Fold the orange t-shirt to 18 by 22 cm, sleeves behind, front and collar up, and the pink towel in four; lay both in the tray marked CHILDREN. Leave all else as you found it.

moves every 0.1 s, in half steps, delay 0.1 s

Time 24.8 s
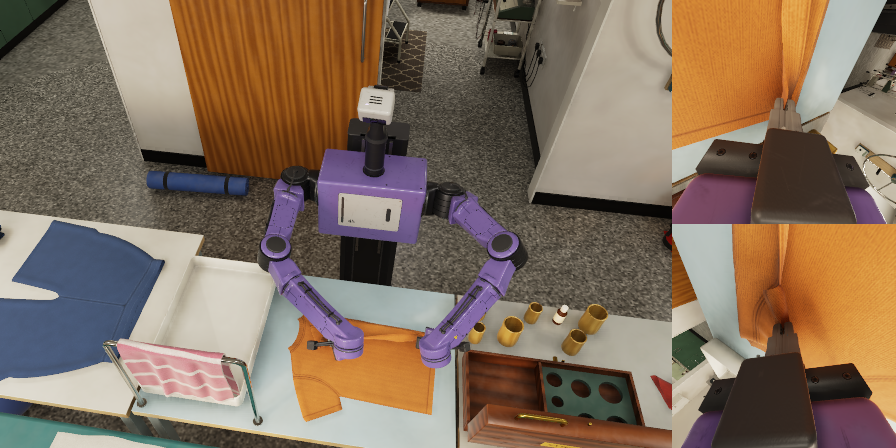C547 R502849452482585549528553420004e459787488 L576850454512580559516440578004e621769477

R502498493 L499496493
R505494485 L497492487
R508488472 L495486476
R510482462497500500500 L492482467
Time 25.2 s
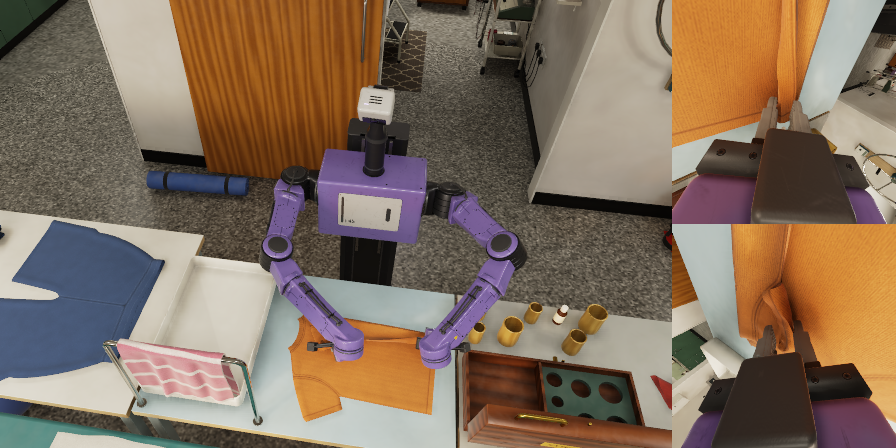C547 R502848450482585550528553420028e461787488 L576848452512580559516440578021e619769476

R509478455496500498500 L490474458496500501500
R506474449490500498500 L489470454490500504500
R502470448482500494500 L488466452478500506500
R499466448474500491500 L489464454468500506500
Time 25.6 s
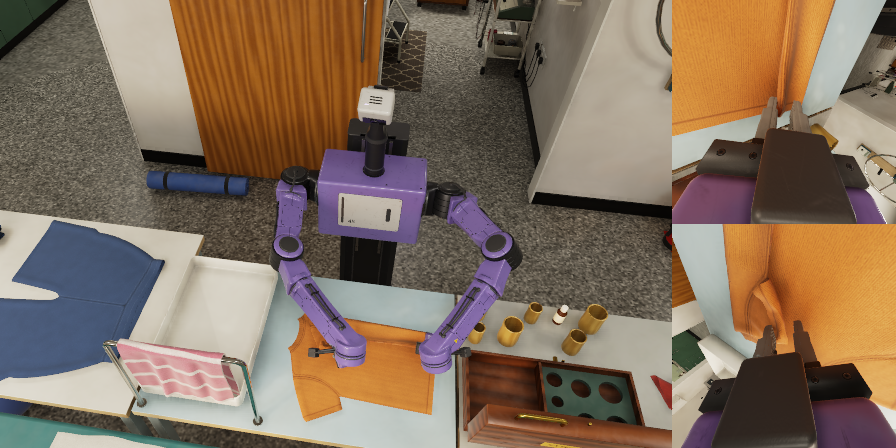C547 R504844442483587546529549418028e469785487 L574844444511583555517444581021e616767476

R498466452468500488500 L487464458461500507500e531480518
R496468456467500486500 L487464461460500508500
R493468458465500488500 L487466461460500508500
R493466458465500488500 L487464461458500510500
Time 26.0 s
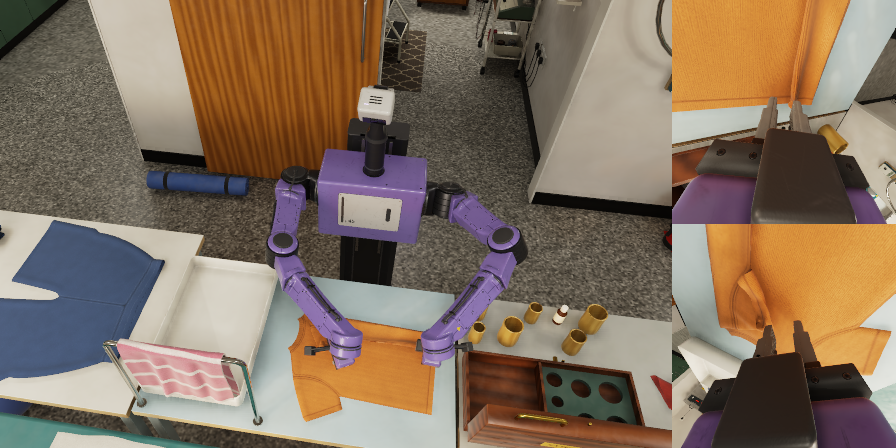C547 R503839435489594532532533411028e464783488 L572839438508592538519461590021e620765478

R490460458464500486500 L487462461457500508500
R487458458467500486500 L486458459458500507500
R484456461470500487500 L483456459464500507500
R483454459475500490500 L483454459468500506500
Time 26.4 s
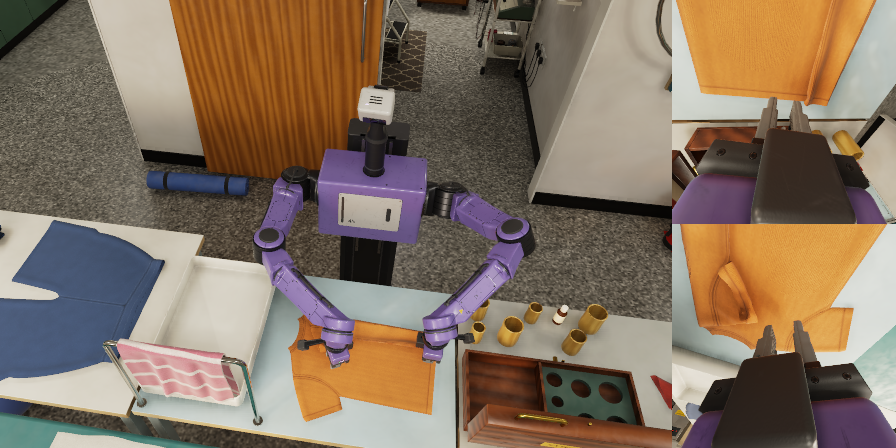C547 R501831427497599510533510406028e454779490 L570831431503599512520488597021e626760483

R484458463481500493500 L483458462476500505500
R484462469488500495500 L485464468484500503500
R489472478493500498500 L489472475
R488478484 L493478482496500501500
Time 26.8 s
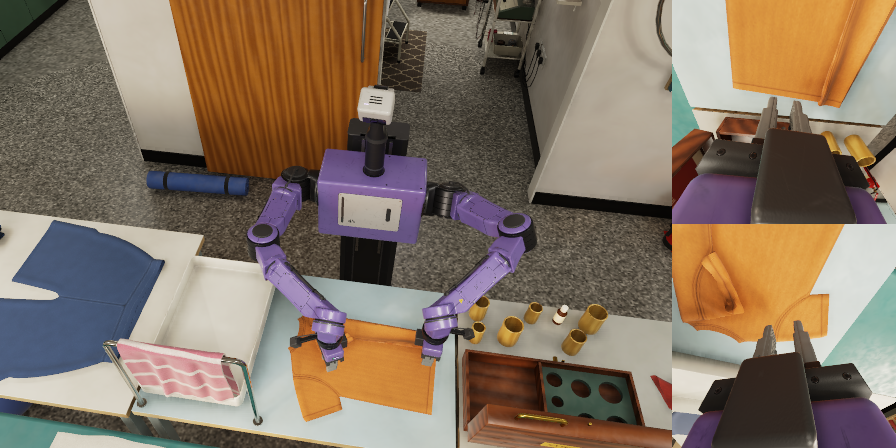C547 R498825421501600501534501406028e451777490 L567825425500600501521499598021e625758483

R494488490 L496486490
hold
R500498500
hold
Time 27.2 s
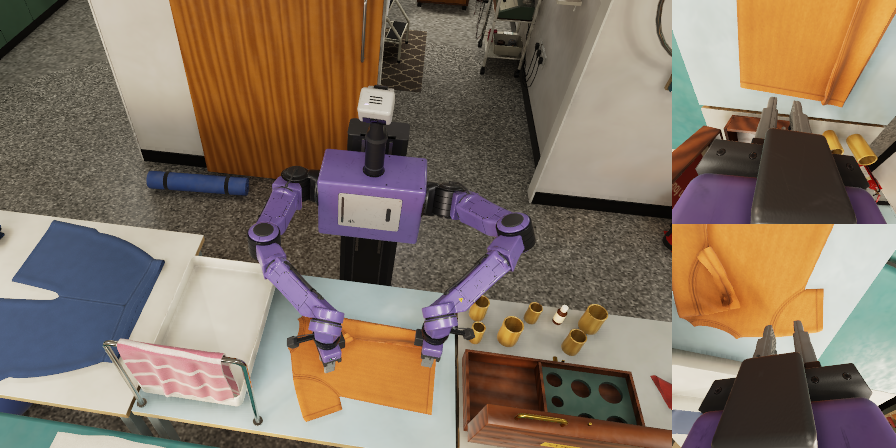C547 R498823420500600501534500406028e452776490 L566823423500600500521500598021e625757483

hold
hold
R501504507499506498524 L500504506500494500540
R500506516499512498500 L499508514500488500540e507504502
R501512528500518500500 L498512523500480500540
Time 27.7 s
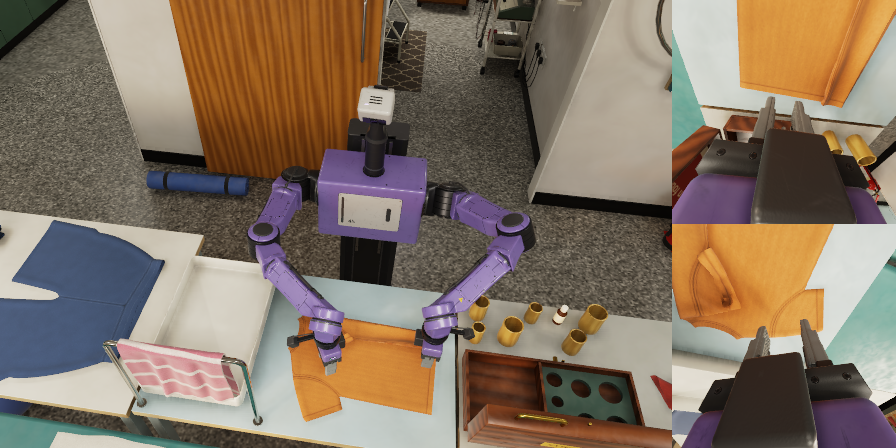C547 R498824421501600500532500405052e452776490 L566823424500600500519500598042e625757483

R499514538500524500500 L498514531500472500515
R502518548500530500500e458500515 L500518537500466500500
R501520552500536500500e456500517 L500520543500462500500
R502522557502538499500e458502515 L498522544500460500500
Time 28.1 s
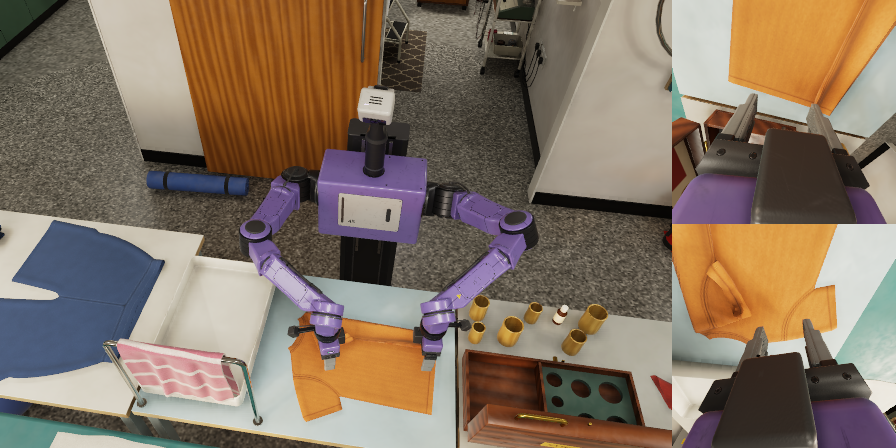C547 R498826427501600500518499402052e446775492 L566826429500600500503500600072e627757485

R502522557502540499500 L500522545502458499500
R502524557502540499500 L500524545503456500500
R502524557503542500500 L500524545501456502500e515494514
R502522557503542500500 L500522545500454500500e513494515
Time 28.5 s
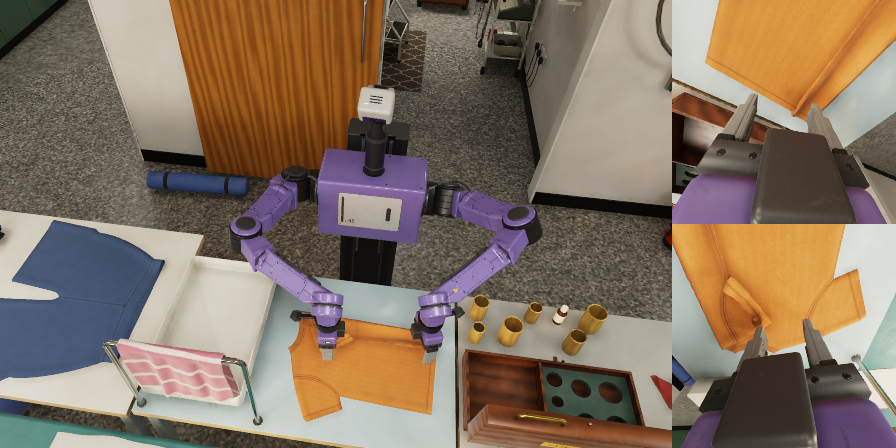C547 R498830437501600499495499400052e439775495 L566830437500600500478500598072e629754487

R502522557501542502500 L500522545500454500500
R500522555500544500500 L500522545502452499500
R502522554500544500500 L498522544500452500500
R502524551502546499500 L499522541500452500500
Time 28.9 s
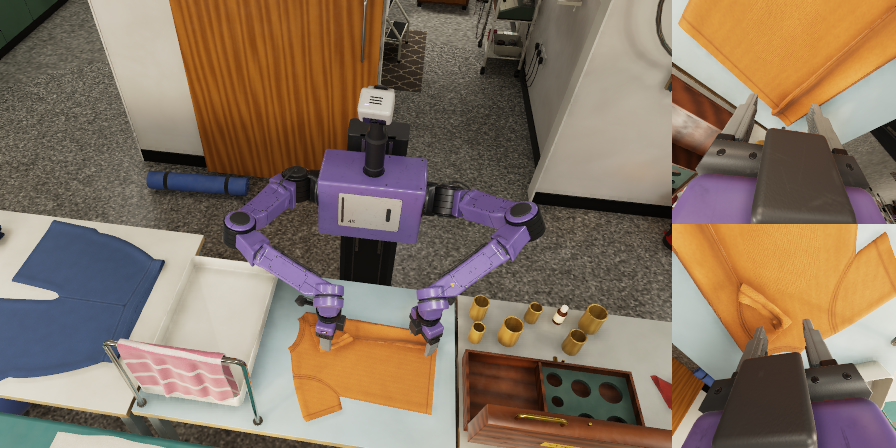C547 R499834447500600499466499406052e433773499 L566834445500600500449500586072e631752490

R502522548502546499500e481496514 L499522538500452500500e505490509
R501522544502546499500 L499522535501452502500
R501520541500544500500 L499520533501450502500
R500520537501544502500 L499520530502450499500
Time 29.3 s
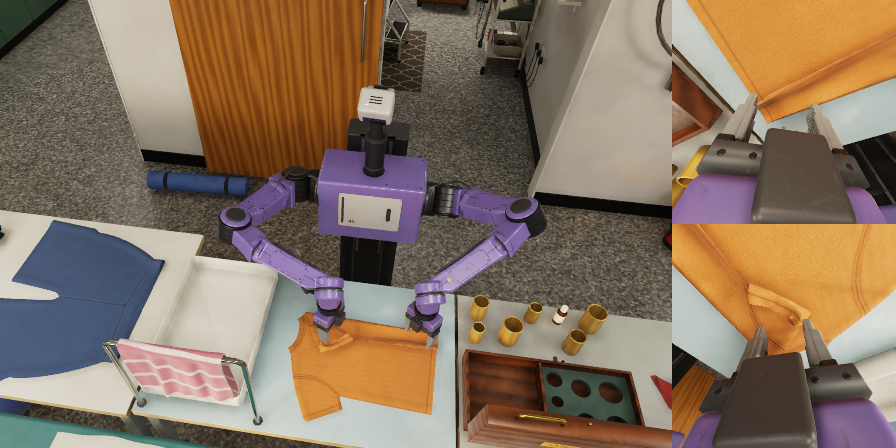C547 R499838455501600499442500418052e429772502 L566838451500600500426500568072e632750492

R500518534501544502500 L500518527502450499500
R501516528502546499500e492496507 L501516523500452500500
R500514524502546499500 L500516518500452500500
R500514518502546499500 L500514516500452500500e491490502
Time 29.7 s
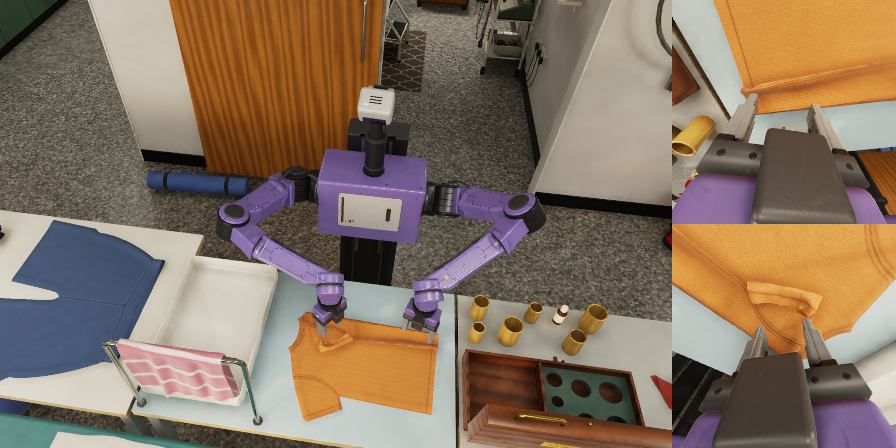C547 R499841460501600499425500434052e429770503 L566841455500600500412500547072e631748493

R499516514500544500500 L499516511500454500500e489492499
R499526508500534500500 L501526507500464500500e492500494
R500538506500520500500 L501538504500478500500
R502544499 L500544497
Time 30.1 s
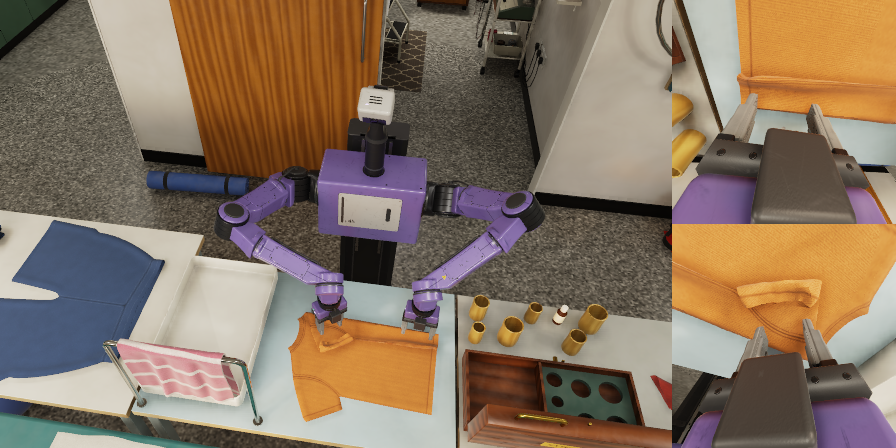C547 R499845462501600500411500455052e428770503 L566845457500600500403500522072e628747492

R505542488 L496540490500496500500
R513528473 L496528477
R521514460500500500500 L492514467
R526504451e536514474 L493504458
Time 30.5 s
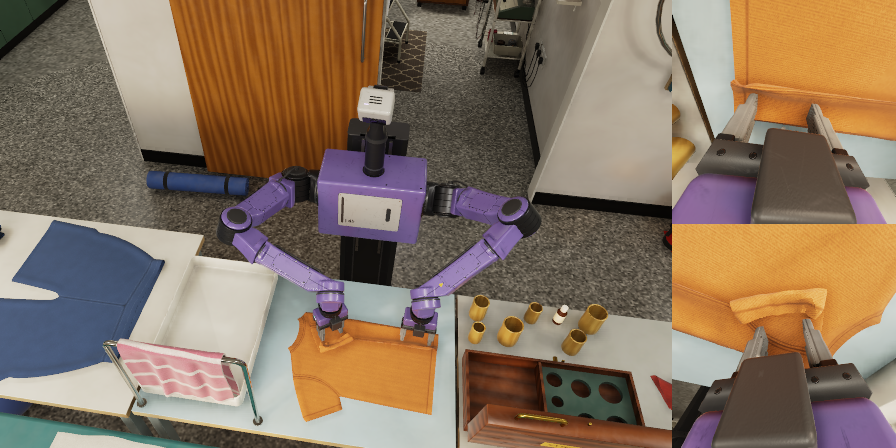C547 R501851458501600500410500456052e431773500 L565851454501600500402501520072e625749488

R528500447 L490500455
R529500445 L490500455e488516484
R528500447 L490500458
R531498447 L492500460
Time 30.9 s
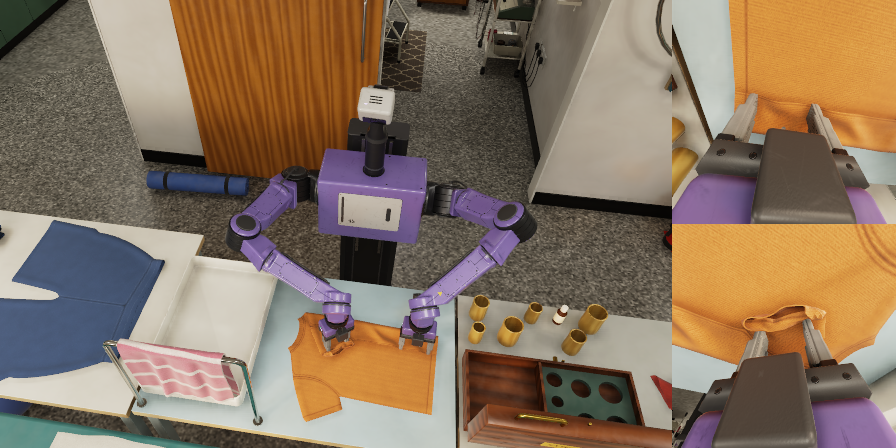C547 R505851449500600500410501456052e439775496 L564851446501600500402501521072e623751485

R531498447 L492498460
R525498446497498500500 L492500460500504500500
R519498449498492501500 L493498458500510500500
R511490451498478501500e529520488 L496492459500524500500
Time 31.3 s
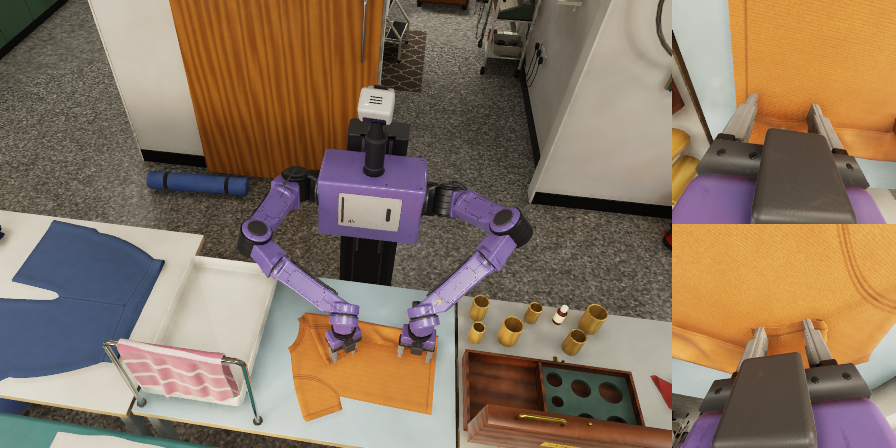C547 R510851441500600500411500455052e445776493 L563851440501600500402500522072e620752484

R503482458500466500500e523516490 L497482460498536501500
R494472460499458498500e512510495 L498472462498544501500
R488464462499458498500e510500496 L500464460498546501500
R486458462499460498500e509498498 L500456460500544500500
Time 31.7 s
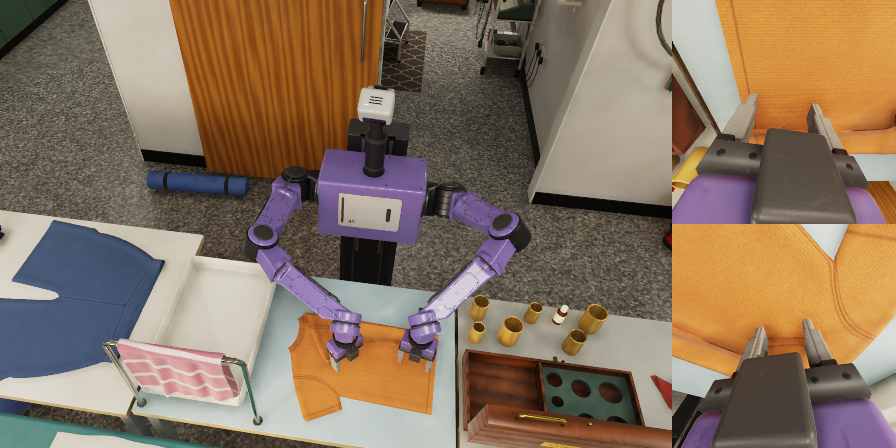C547 R510847433501600500423501436052e450778491 L562847433500600500410500544072e620755482

R484456466498462501500e509496498 L501456462500540500500
R482458470498466501500 L501458465500536500500
R483462475498472501500 L502464469500530500500
R486472481500480500500 L502470477500524500500
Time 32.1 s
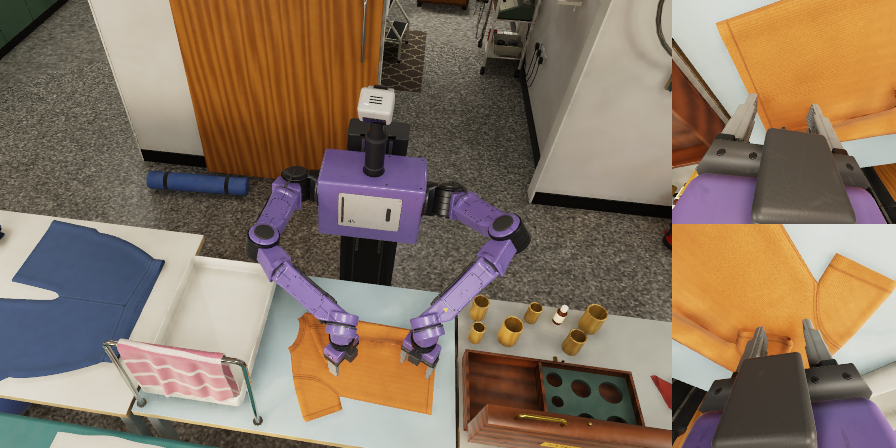C547 R507840428500600500438500422052e451777490 L562840426500600500422500563072e619756481

R490478485500486500500 L501478483500516500500
R493488492500490500500
hold
hold
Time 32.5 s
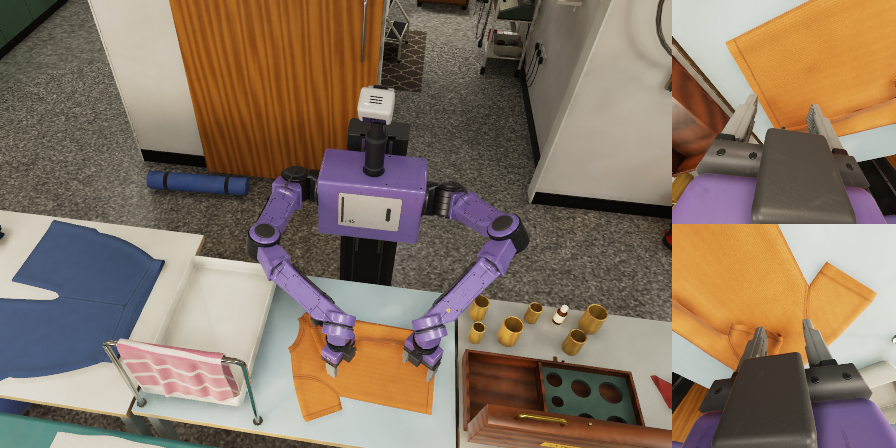C547 R505837426501600500443500418052e451777490 L562837424500600500427500568072e619756481

hold
B501500500
B509500500
B523500500
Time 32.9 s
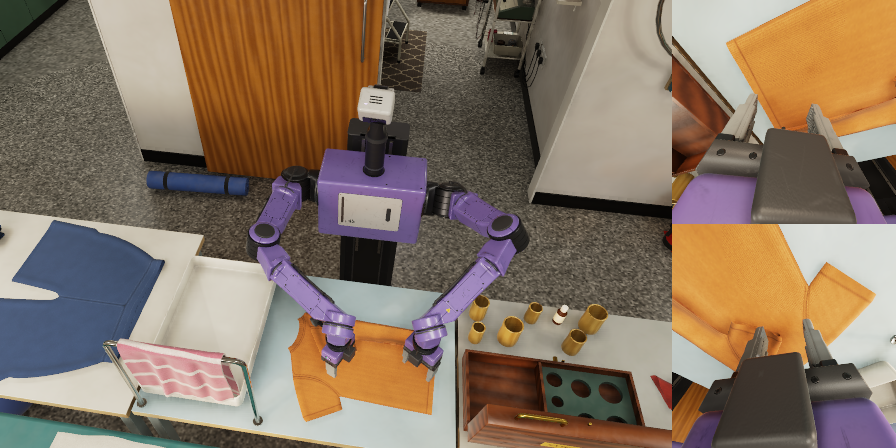C547 R505837426500600500444500417052e451777490 L562837424500600500427500568072e619756481

L499502496 B532500499
B531500499
B518500499
hold
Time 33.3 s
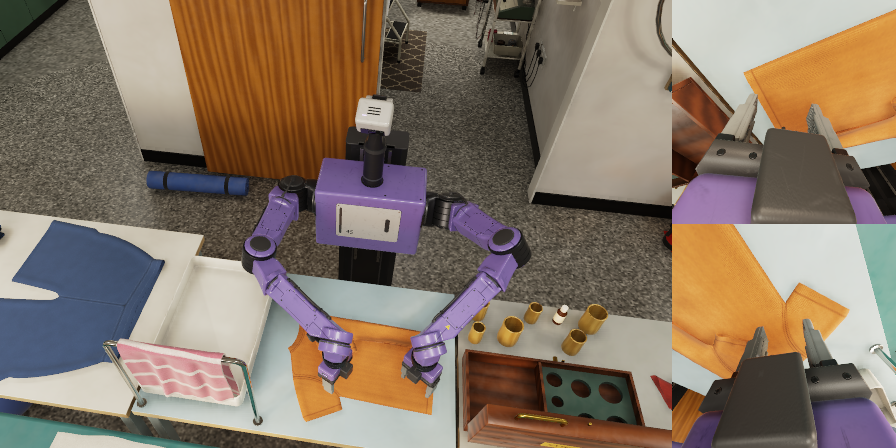C547 R503838413501600500443501418052e450777480 L560838411500600501427499568072e617756470

L502490514497502500500
hold
hold
hold
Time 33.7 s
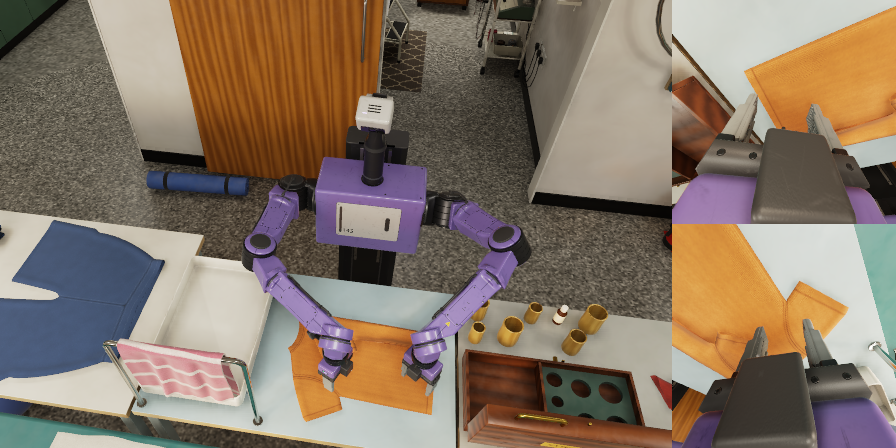C547 R503836415500600499443499418052e449776479 L560836413500600499427500569072e617756469

hold
hold
hold
R496500498500494500494 L503500500500506500494
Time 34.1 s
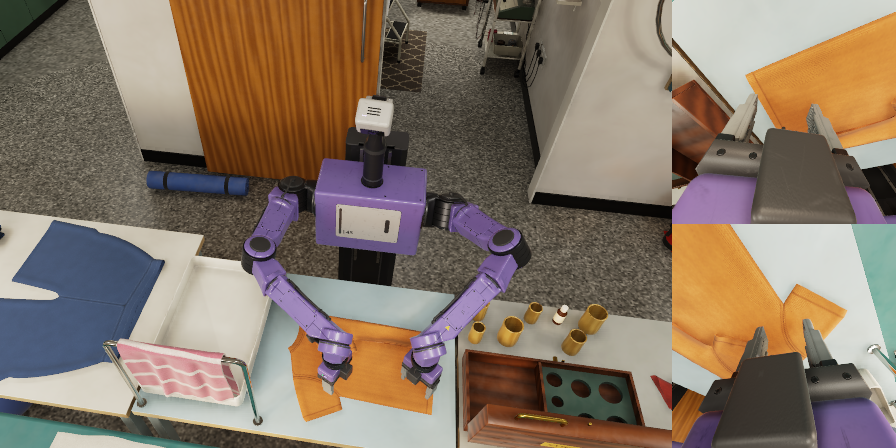C547 R503837414500600500443500418052e449777478 L560837412500600500428500569072e617756468

R492508491500488500500 L503506495500514500500
R487512485500478500494 L506512489500524500494
R484512482500472500500 L509512489500532500500
R479512479500464500494 L511512488500538500494
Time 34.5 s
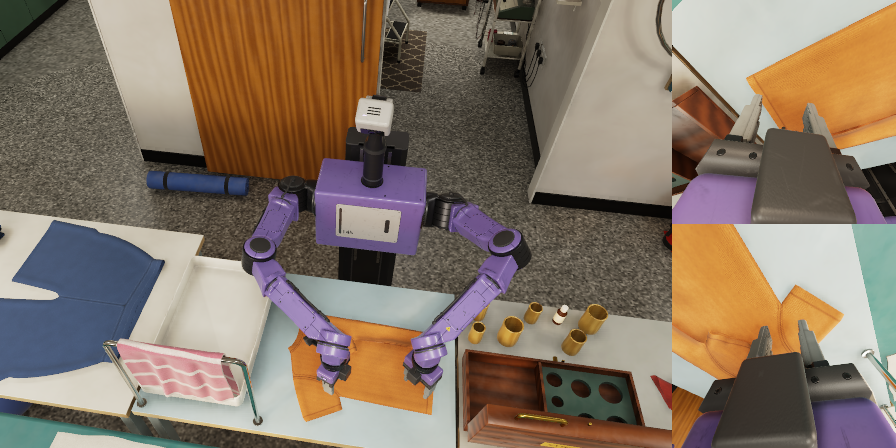C547 R502838412500600500450500413040e449777478 L561838411500600500434500575060e617757468

R478514477500460500500 L512512487500544500500
R476516476498458501500 L511516485500546500494
R479516476498458501500e507524496 L511516485500548500500e510528494
R480514477498456501500e507526496 L511516488500548500494
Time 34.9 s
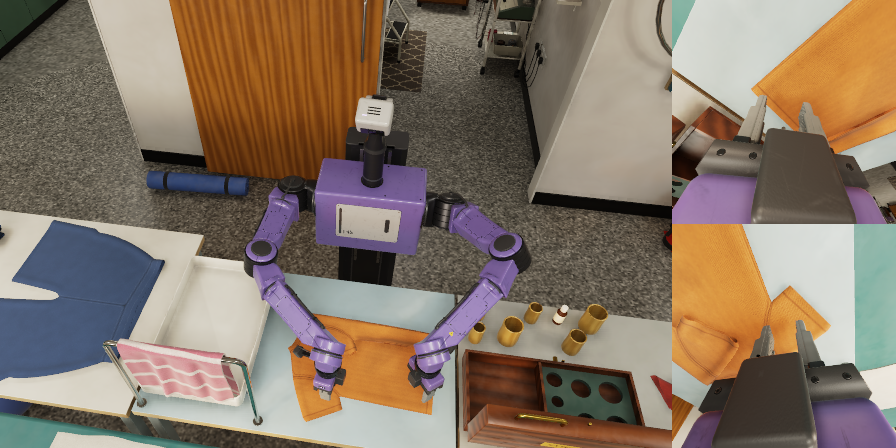C547 R498841408500600500474500403034e451781478 L563841408500600500458500591048e618761467

R480514480500456500500 L511514488498548501500
R481514482500456500500 L509514489497548500494
R483514483500458500500 L508514491499548498500
R487512485498458501500 L506512492499548498494e503522497
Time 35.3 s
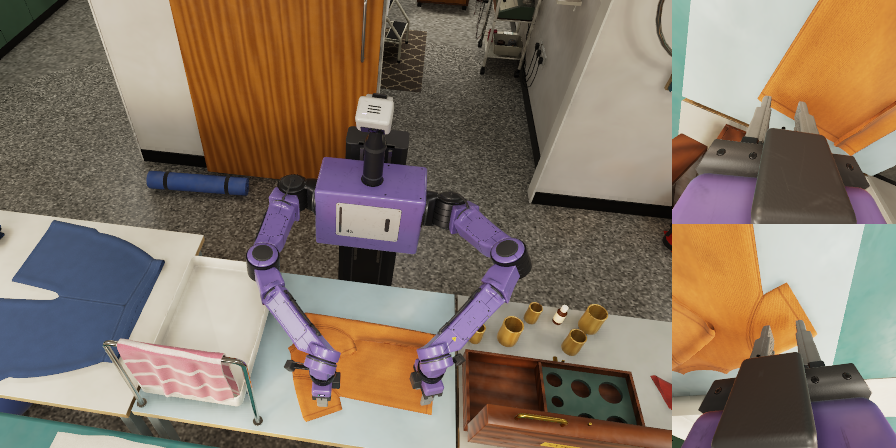C547 R494843405500600500500500400034e452785477 L565843407500600500486500599036e619765466

R490512488498458501500 L505512493500546500500e506526498
R492510491498456501500 L505512496500546500500
R495512494500458500500 L502512496500544500500
R497520497500470500500 L502522499500532500500
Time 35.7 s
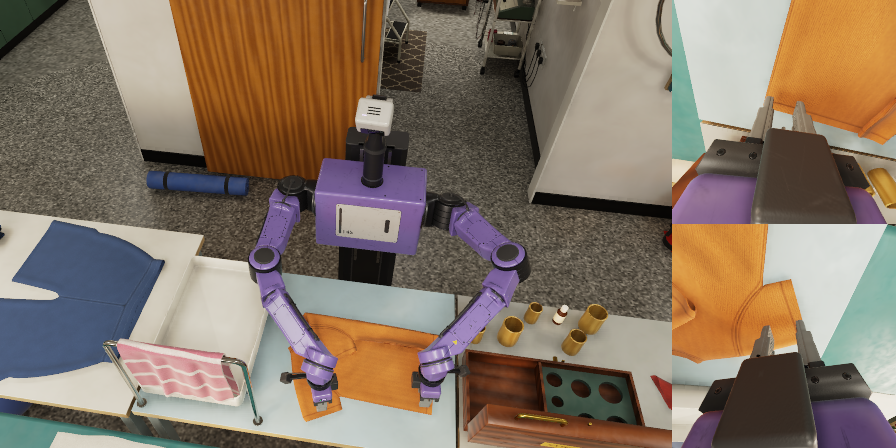C547 R493845403500600500522500403034e453787477 L565845406500600500510500600030e620768466

R499530498 L502528499500518500500
R500534500 L500534500
R500530500 L502530499
R500524500 L500524500
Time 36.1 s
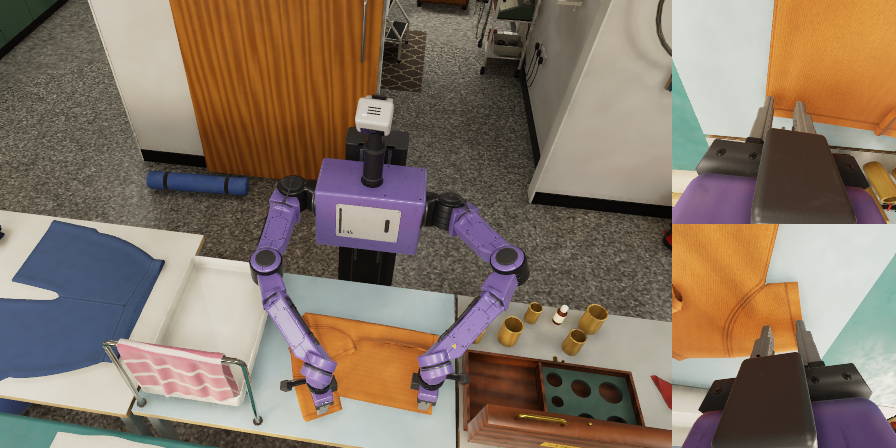C547 R493850403500600500532500405034e454789477 L566850405500600500521500598030e620771465

R500518500 L500518500
hold
R500504500
hold
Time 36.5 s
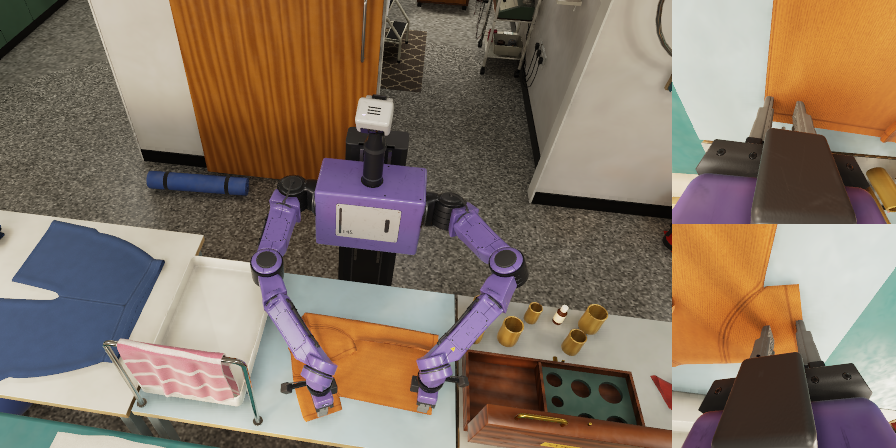C547 R493852403500600500532500405034e454790477 L566852405500600500521500598030e619772464

L500502500
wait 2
R500502500500500500494 L500502500500500500494
hold
R500502500500500500494
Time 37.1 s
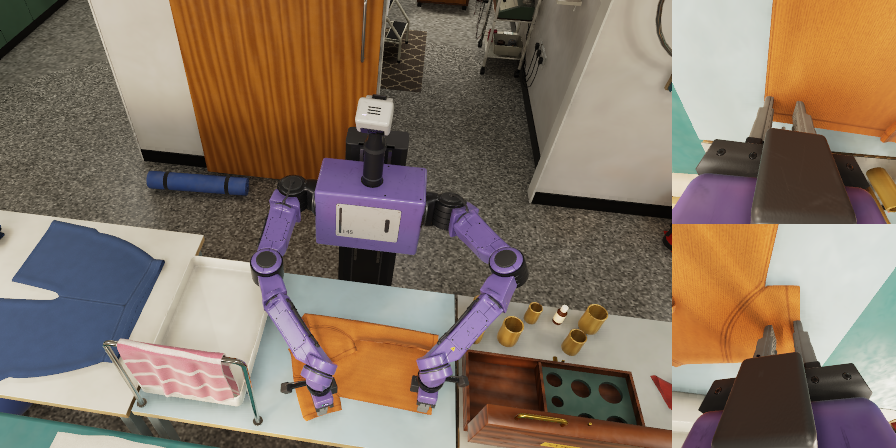C547 R493852403500600499532500405028e454790477 L566853405500600500521500598024e619772464

L500502500500500500494
R500502500500500500494
L500502500500500500494
R500502500500500500495
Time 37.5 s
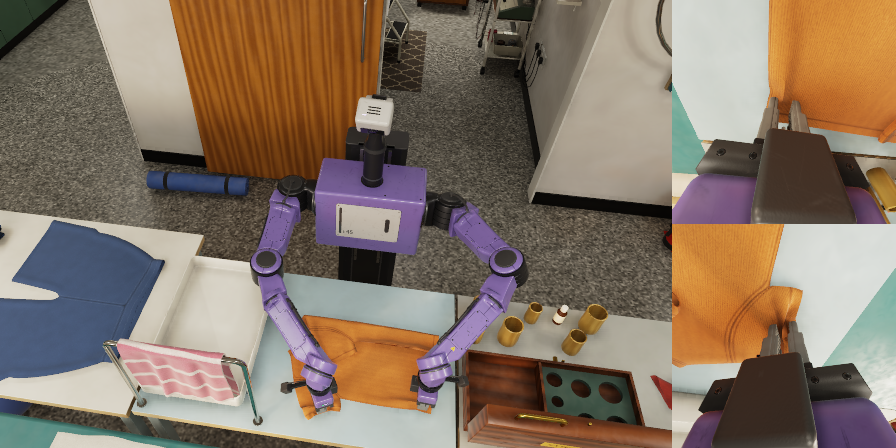C547 R493852403500600499532499405015e454790477 L566852405500600500521500598012e619772464

L500502500500500500496
R500502500500500500497
L499502498500500500497
R499502498500500500497
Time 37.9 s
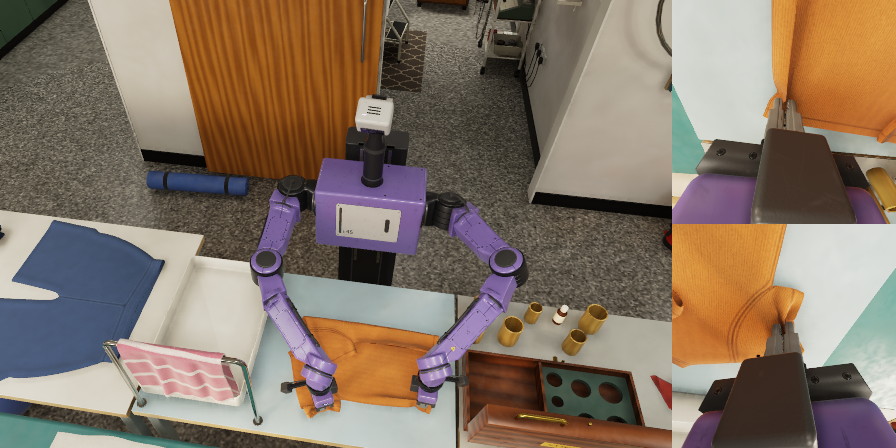C547 R493852403500600499532499405006e454790477 L566852406500600500521500598003e619772464

hold
hold
L500502500500500500497
hold
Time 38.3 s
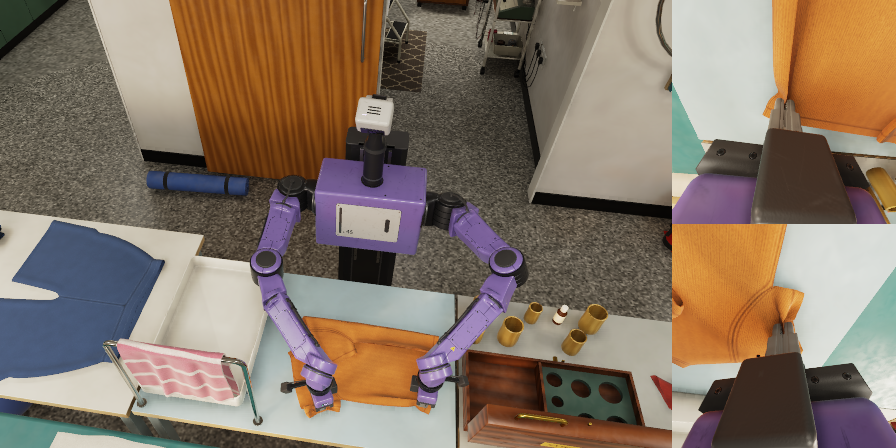C547 R493852403500600499532499405004e454790477 L566852406500600500521500598002e619772464

R500502500500500500504
L499502498500500500504
hold
hold
L500502500
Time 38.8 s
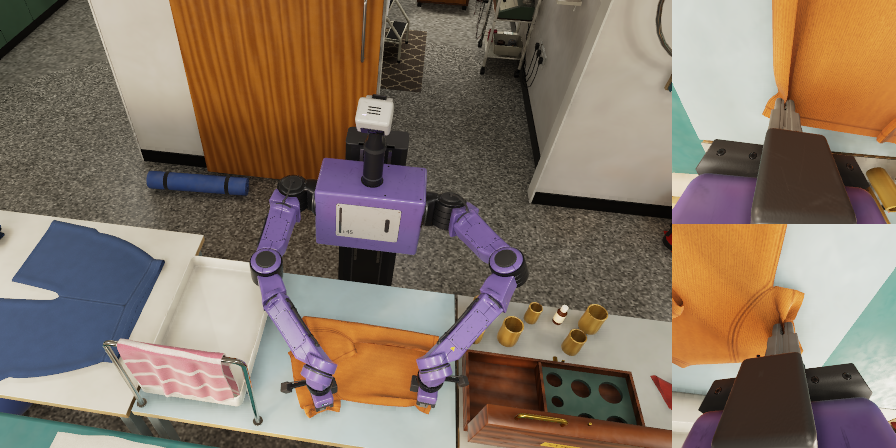C547 R493852403500600499532499405004e454790477 L566852406500600500521500598002e619772464

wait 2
R500496500501500504500 L500498500
R500488503501500510500 L500496500
R501474507499502517500 L501492502
R502464511498504523500 L501486504
R503454519498506528500e516472497 L502482509
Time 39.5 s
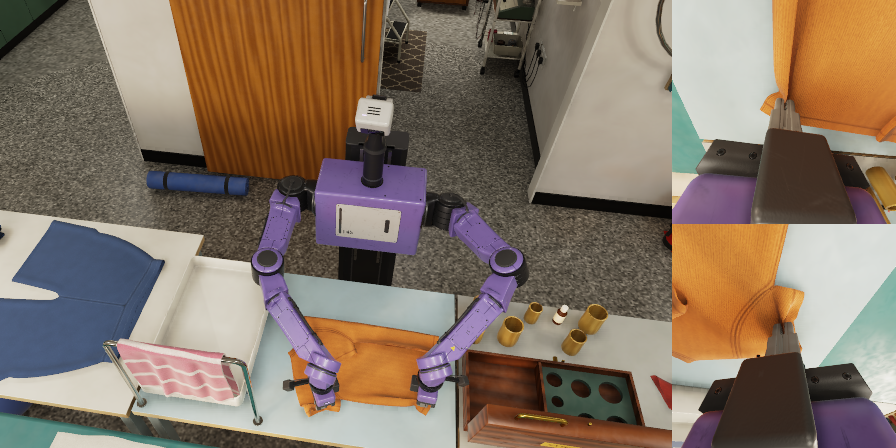C547 R493849404492600499531501405004e455787477 L566851406500600500521500598002e620771465

R504450523498508531500 L502480511499498498500
R505448527498512531500 L502480511
R505450530496516530500 L503480513
R505452536498518528500 L503482516
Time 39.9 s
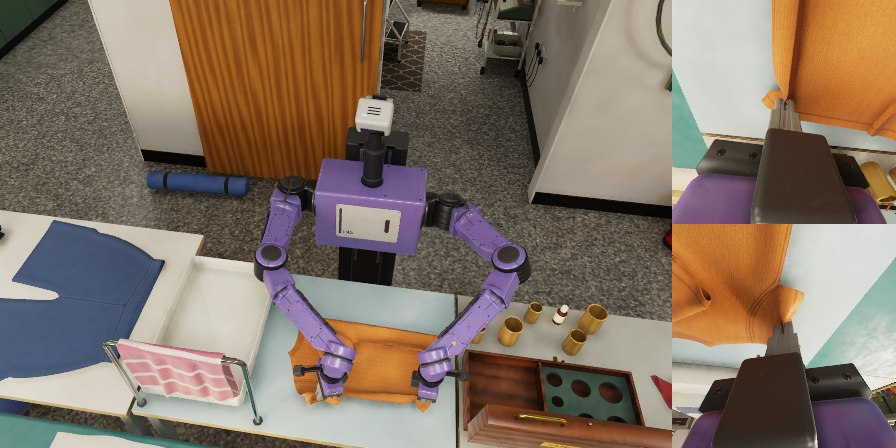C547 R494841408475597498524505403004e458781476 L566848407501600499520501598002e621769466

R506456540497520527500 L503482516
R507462539498520523500 L503484516502498499500
R507468536497520518500 L503488516
R504476529499516514500 L502490511
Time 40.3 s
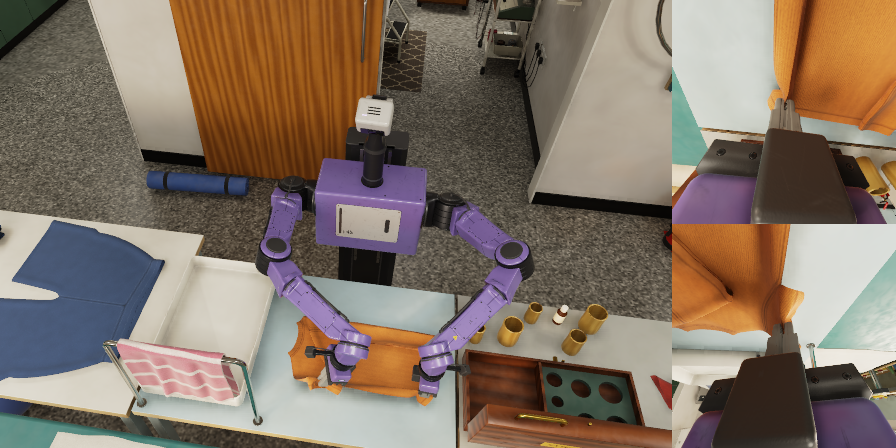C547 R495834414462592500512505401004e461774477 L567845410501600499520500598002e623767467

R503484521498512510500e508484501 L502492509
R502490514500508506500e503496500
L500498503e504502502
Le503504500
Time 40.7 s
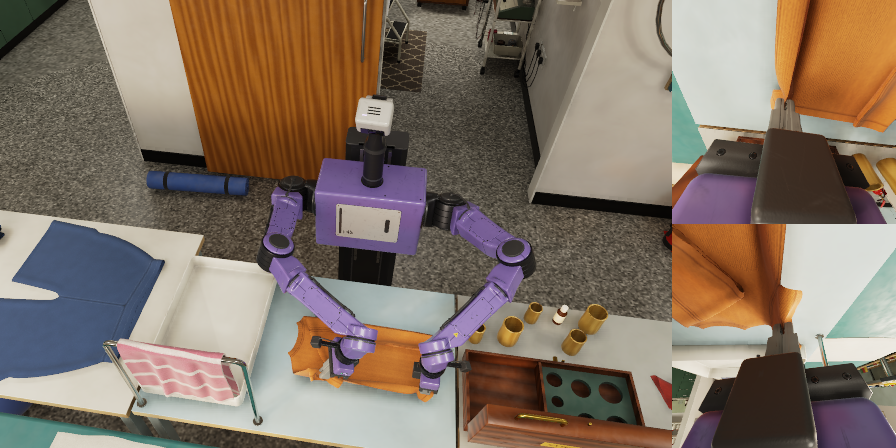C547 R495832417458591502507505400004e461772477 L567844411501600500519500598002e624766468

hold
hold
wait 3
R501496507500504503500 L501498504
R503492516498510504500 L501494507499500498500
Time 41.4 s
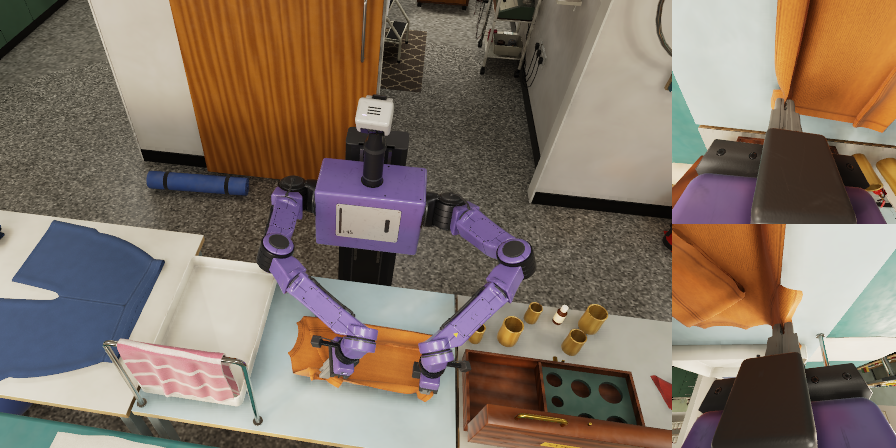C547 R495832417457590502506505400004e461773477 L567844411501600500519500598002e624767468

R505484530495516507500 L503490513497500500500
R507480539492520509500 L504488520494498500500
R509480550488524510500 L507486526491498502500
R510482555485526510500 L505486530489498502500
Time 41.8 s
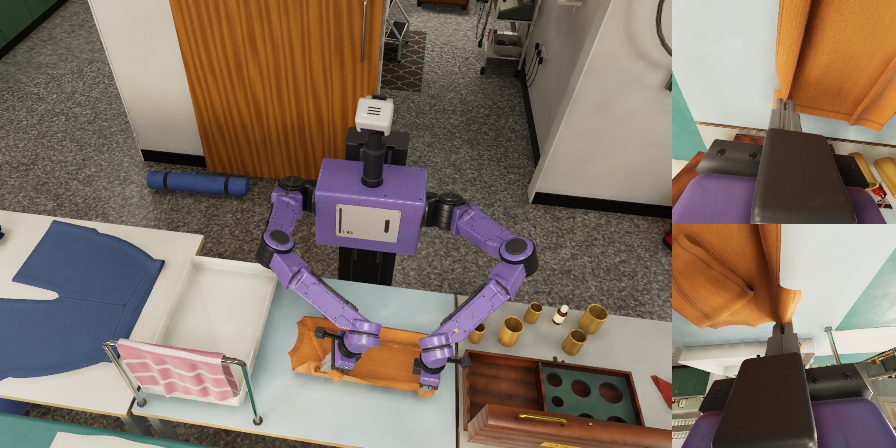C547 R496829422454589503497502400004e461769477 L567843414502600498519502598002e626766469

R511488559480526507500e488458513 L508488533484498503500
R510492560477526504500 L508490533479500503500
R508498562473524502500 L507492536476500503500e551504538
R509502559473522502500 L509496537474500504500
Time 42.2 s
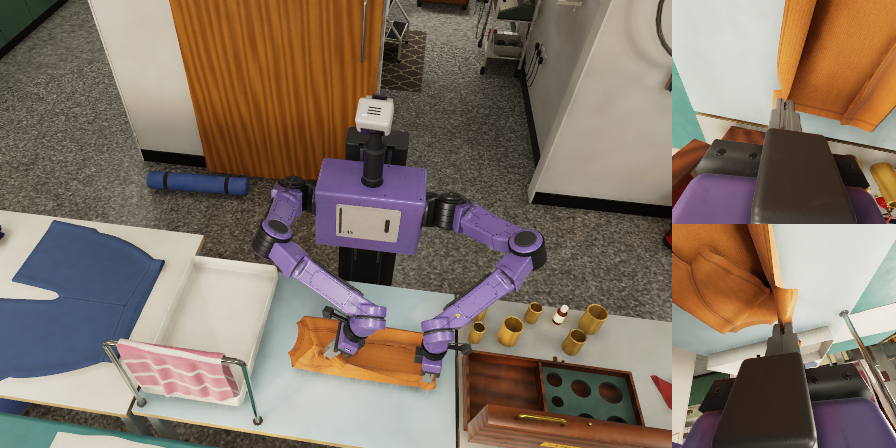C547 R498827433450587498481487403004e459760481 L569841420500599485518514597002e634764476

R510508557472522501500 L509498537473498505500
R509514553470520499500 L507502536471498506500
R511518552468518496500e485478513 L506506534471500506500
R508522549468516493500 L506508534470500505500
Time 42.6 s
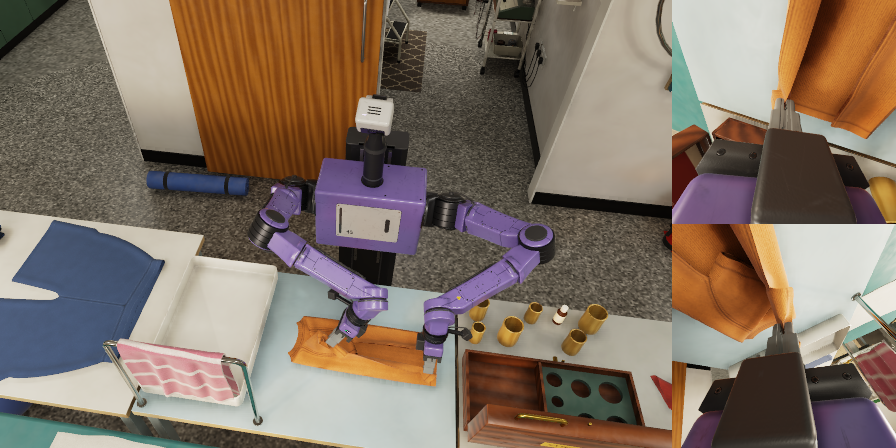C547 R500829442449585488470470409004e457754483 L570841426497595469517531594002e643766482

R507528547468516493500 L506512534470500505500
R507530544468516491500 L506512532470500505500
R507536542470514489500 L506516529471500506500
R510540539470512487500 L505518527474500507500
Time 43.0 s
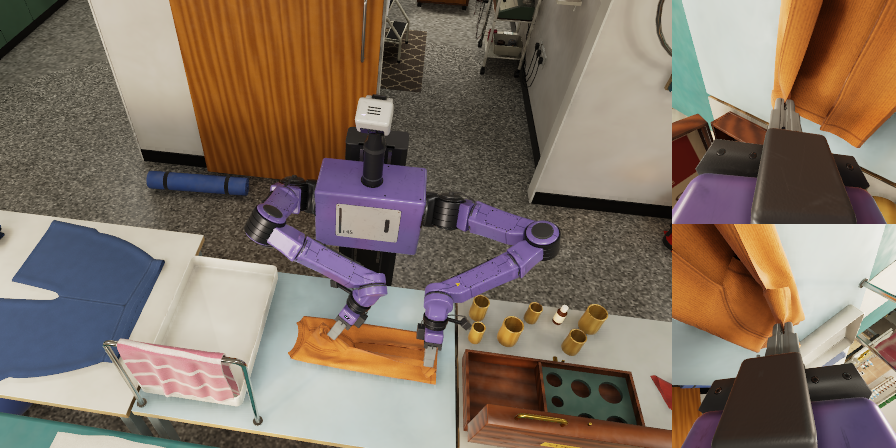C547 R501834449451584478462457418004e456752485 L571843431494589455516545588002e648769487

R506544534470510484500e493504501 L505522524476500505500
R506548532472510480500e487510498 L504524523480500504500
R504546526476508478500e483516496 L504522517484500503500
R503542519482506479500 L502520514490500504500
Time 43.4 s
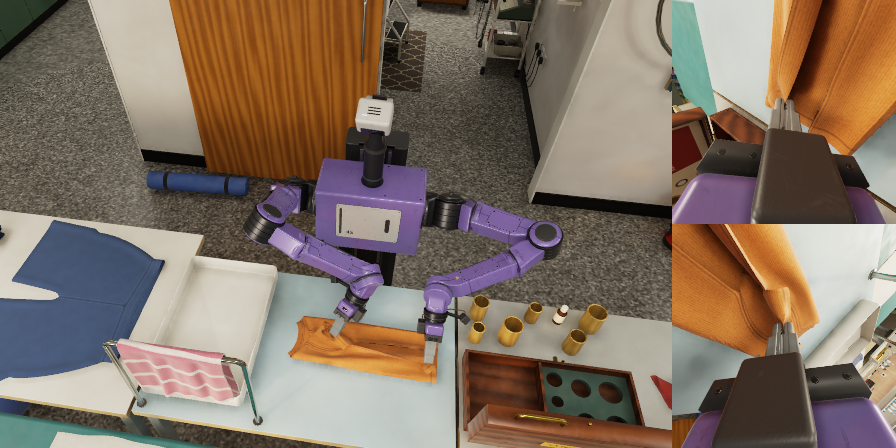C547 R502841455458584466452447430004e455752485 L572846435491582443514557581002e652775492

R502534511487504482500 L501516507494500502500
R501526507491502487500 L501514504496500501500
R501516504495500491500
hold
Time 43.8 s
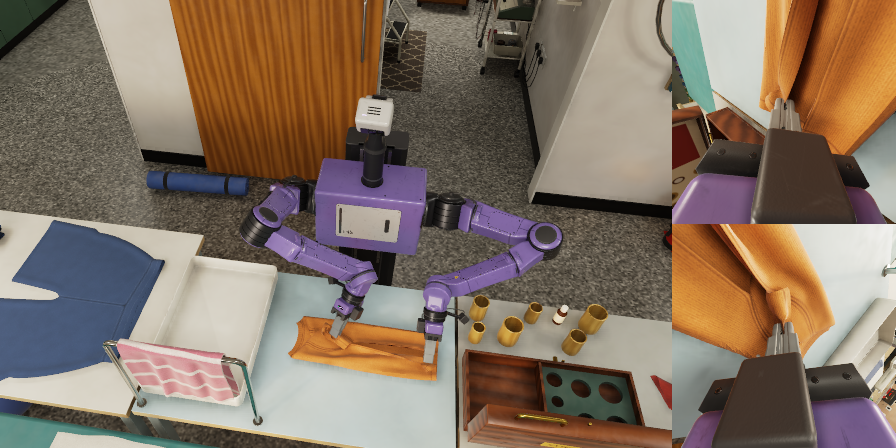C547 R503847457465585460446447435004e452754484 L572849436490579440513561578002e653777493

hold
hold
R499492498501500504500 L500496500
R499484496505500509500 L500492497502500499500
R498472491510498515500 L498486494504500499500
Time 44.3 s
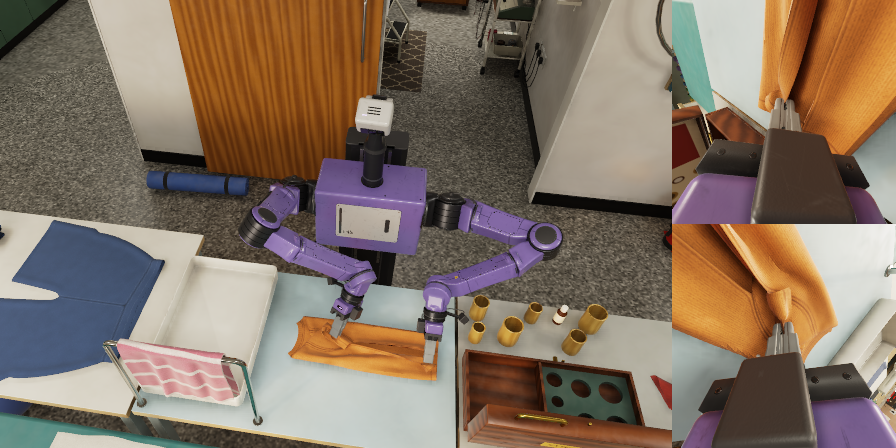C547 R503847457466585460445447435004e452754484 L573849436490579440513561578002e653777493

R498464486514496519500 L496482490507500499500
R496456480521494521500e515488503 L497478484511500498500
R495452473524492522500e514492501 L496478480516500497500
R494454468530490519500e507498499 L495478476522500494500
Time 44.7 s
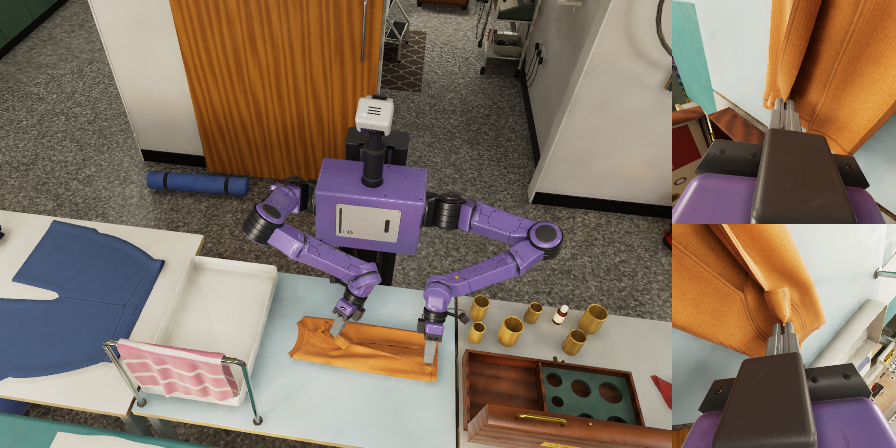C547 R502842455458584465452447430004e455752485 L572847435491582443514558580002e652775492

R493458464530490516500e509502498 L493480474524500495500
R493462458532488512500 L492482470527500495500
R493466456530486511500 L492484470529500494500
R491472453532484509500 L491486465530500495500
